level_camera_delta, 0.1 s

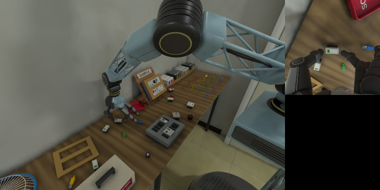R -166 583 666, 1 100 0, 100 -1 -9, 54, tips 0 -40 176, 30 124 157, 0 37 178, -30 121 161. Camera 1431, -1 53 85, 100 2 0

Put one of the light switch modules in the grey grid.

R500513501500500500494t500504500i500501500m500496500r500504496
